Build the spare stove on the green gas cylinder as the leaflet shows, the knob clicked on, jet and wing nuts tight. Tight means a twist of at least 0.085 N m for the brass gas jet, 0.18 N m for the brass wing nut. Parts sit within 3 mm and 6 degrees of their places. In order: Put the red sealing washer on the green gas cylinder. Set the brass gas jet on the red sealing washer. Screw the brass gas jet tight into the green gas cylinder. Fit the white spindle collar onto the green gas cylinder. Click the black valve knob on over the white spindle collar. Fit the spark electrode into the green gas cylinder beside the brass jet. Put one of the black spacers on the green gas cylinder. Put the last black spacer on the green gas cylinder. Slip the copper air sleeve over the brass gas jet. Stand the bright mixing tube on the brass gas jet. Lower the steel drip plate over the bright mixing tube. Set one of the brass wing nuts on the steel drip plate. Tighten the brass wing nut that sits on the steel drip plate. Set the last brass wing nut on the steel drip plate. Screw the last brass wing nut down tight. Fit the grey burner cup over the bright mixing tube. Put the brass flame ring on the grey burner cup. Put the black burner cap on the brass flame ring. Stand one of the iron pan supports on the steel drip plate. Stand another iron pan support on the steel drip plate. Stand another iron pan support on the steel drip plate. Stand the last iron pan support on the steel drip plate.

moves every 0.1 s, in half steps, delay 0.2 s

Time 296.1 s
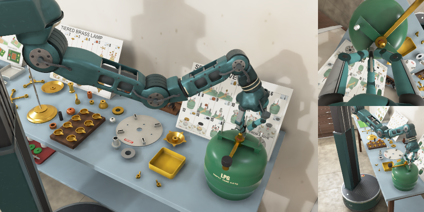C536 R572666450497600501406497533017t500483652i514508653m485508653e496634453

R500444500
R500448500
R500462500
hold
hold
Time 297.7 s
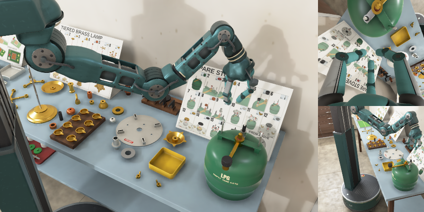C536 R561652472498600501402498519028t500478652i519511653m480511653e494635465

R428542596500484500500
R429546594500484502500
R427548592502484502500
R427548592502484500500
R427550590500484500500
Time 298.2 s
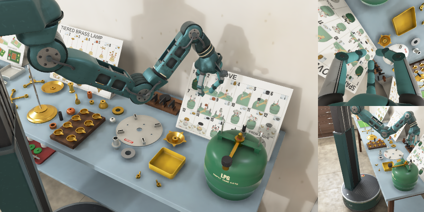C536 R542663499499600500400499504028t500478652i519511653m480511653e480649479

R427550590500484500500
R427550590500484500500
R427552590500484500500
R430552588502486500500
R430550588502486500500
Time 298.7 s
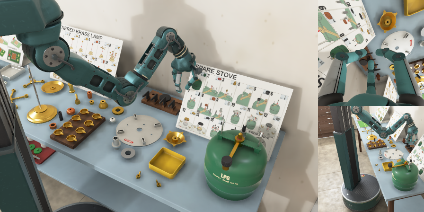C536 R522677524499600500401499489028t500478652i519511653m480511653e464658488

R430550588500484500500
R429550592500484500500
R429550594502484500500
R429548594502484500500
R431546594502484500500
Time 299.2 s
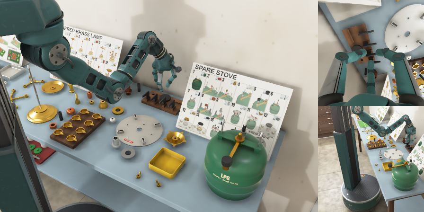C536 R502691549499600499403499475028t500478652i519511653m480511653e451661496

R435542593502482498500
R438540589502482498500
R445534582502484500500
R454528572502486500500
R465520557502488498500
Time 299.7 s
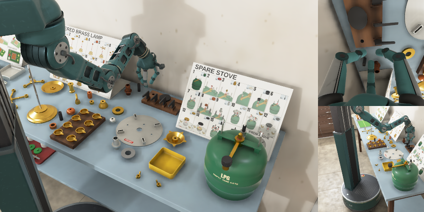C536 R483703574500600499409500459028t500478652i519511653m480511653e443655507

R473516544502488498500
R481510529502490500500
R492504513
hold
hold
